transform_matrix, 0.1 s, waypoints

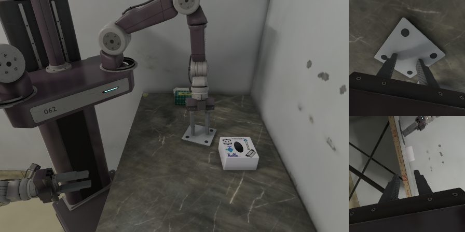R 254 -97 5, 49 87 0, 0 0 100, 36. L 349 364 24, 27 -20 -94, 61 79 1, 48. Camera 847 -240 611, -62 57 -55, 68 74 0
right matrix: -0.872 -0.001 0.489 0.254 0.489 0.000 0.872 -0.097 0.000 1.000 0.001 0.005; gripper: 0.036
left matrix: -0.745 0.609 0.273 0.349 0.575 0.793 -0.202 0.364 -0.340 0.007 -0.941 0.024; gripper: 0.048

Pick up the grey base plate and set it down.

right matrix: -0.870 0.008 0.493 0.255 0.493 -0.005 0.870 -0.097 0.009 1.000 0.000 0.006
left matrix: -0.603 0.766 0.221 0.339 0.719 0.642 -0.266 0.286 -0.346 -0.002 -0.938 0.022
